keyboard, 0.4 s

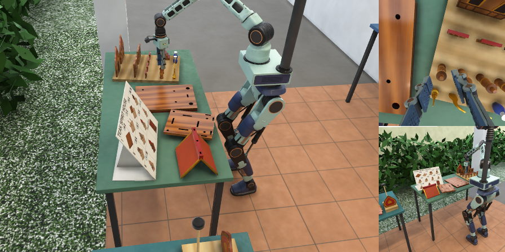R -136 1041 1884, 1 100 0, -50 1 87, 44. Base. Camera 1903, 2 63 78, 100 -4 0

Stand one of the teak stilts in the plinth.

> a1 f43
